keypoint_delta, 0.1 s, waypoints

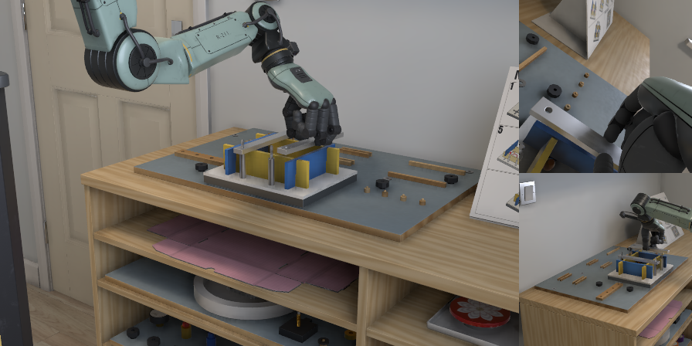R 101 386 1378, 0 100 0, 75 0 -67, 7, tips 22 37 128, 24 73 131, 8 52 83, -13 49 74. Base. Camera 495, 0 31 95, 100 0 0

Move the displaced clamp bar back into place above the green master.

R470480526504500495496500505t501513495i502487493m500500495r500501496 B500500500
